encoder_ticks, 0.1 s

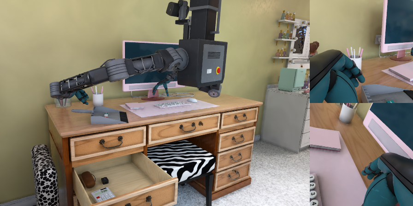R joints 11 38 -22 129 42 -78 16, 440 -139 908, -4 12 -99, 86 51 3, 96, tips 15 -12 123, 21 106 124, 4 106 125, -13 107 122. L joints 42 80 -60 58 164 -83 -68, 451 531 950, -10 -70 -71, -79 49 -37, 44, tips 15 -17 124, 21 -76 125, 4 -76 125, -12 -77 122. Torso joints 416. Base. Camera -759 1232 1250, 66 -72 -22, -73 -68 3
2175,2481,1795,3521,2531,1164,2225,96,15,-12,123,21,106,124,4,106,125,-13,107,122,2522,2955,1361,2712,3918,1106,1270,44,15,-17,124,21,-76,125,4,-76,125,-12,-77,122,416,0,0,2048

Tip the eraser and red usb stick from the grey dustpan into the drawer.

2173,2482,1795,3520,2529,1167,2224,96,15,-12,123,21,106,124,4,106,125,-13,107,122,2468,2918,1434,2678,3888,1092,1260,44,15,-17,124,21,-76,125,4,-76,126,-12,-77,122,417,0,0,2048
